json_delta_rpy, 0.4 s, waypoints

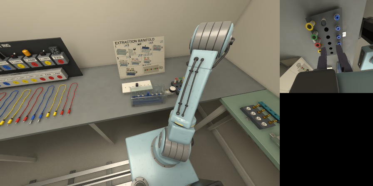R 434 -375 138, 0 1 -100, -100 7 0, 24. Base. Head -15 52. Camera 13 165 608, 60 -16 -79, -26 -97 0

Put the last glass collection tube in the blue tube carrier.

{"arm": {"position": {"x": 1.6, "y": -48.1, "z": -50.0}, "rotation": {"roll": -0.6, "pitch": -0.4, "yaw": 0.5}, "grip": 0.32}, "base": {"forward": 0.1, "left": -0.4, "turn_left": -0.1}}
